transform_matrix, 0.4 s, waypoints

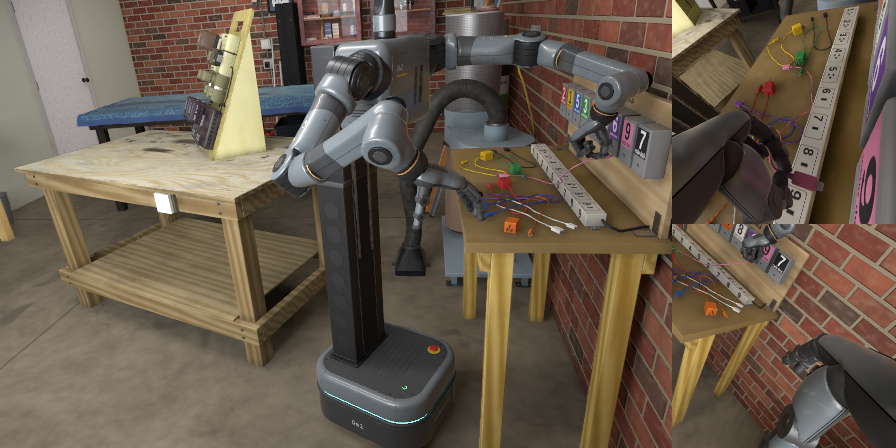R 423 -430 1058, 2 17 -99, 70 70 14, 96, tips 17 -13 122, 29 106 123, 6 107 125, -18 107 121. L 596 190 1023, 29 13 -95, 92 -33 24, 0, tips 15 -39 107, 24 -49 109, 6 -45 63, -14 -43 57. Base. Camera 783 -1272 1438, -56 73 -39, 81 58 -8
right matrix: -0.711 0.703 0.024 0.423 0.696 0.698 0.168 -0.430 0.101 0.136 -0.985 1.058; gripper: 0.096; thumb: 0.017 -0.013 0.122; index: 0.029 0.106 0.123; middle: 0.006 0.107 0.125; ring: -0.018 0.107 0.121
left matrix: 0.278 0.915 0.292 0.596 0.936 -0.327 0.131 0.190 0.215 0.237 -0.947 1.023; gripper: 0.000; thumb: 0.015 -0.039 0.107; index: 0.024 -0.049 0.109; middle: 0.006 -0.045 0.063; ring: -0.014 -0.043 0.057
base: 0.000 0.000 0.000

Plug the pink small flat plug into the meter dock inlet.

right matrix: -0.711 0.703 0.024 0.422 0.696 0.698 0.169 -0.431 0.102 0.137 -0.985 1.058
left matrix: 0.285 0.912 0.295 0.617 0.933 -0.334 0.134 0.201 0.221 0.237 -0.946 1.023; thumb: 0.018 -0.044 0.105; index: 0.024 -0.043 0.105; ring: -0.013 -0.043 0.057
base: 0.000 0.000 -0.001
